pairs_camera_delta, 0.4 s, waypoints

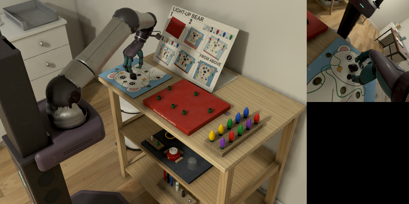R -89 -163 1586, 4 80 60, -75 42 -51, 43, tips 15 17 124, 24 76 125, 6 76 125, -10 40 66, -22 39 60. Base. Camera 876, -5 -80 -60

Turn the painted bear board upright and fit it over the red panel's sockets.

position x=-14 y=+28 z=+15 rotation rx=+0.0 ry=-0.1 rz=+0.1 grip=-14 thumb thumb_x=+0 thumb_y=+6 thumb_z=+0 index index_x=+0 index_y=-10 index_z=+0 middle middle_x=+0 middle_y=-8 middle_z=+0 ring ring_x=+0 ring_y=+0 ring_z=-1 little little_x=+0 little_y=+0 little_z=+0 | base forward=+0 left=+0 turn_left=+0.0
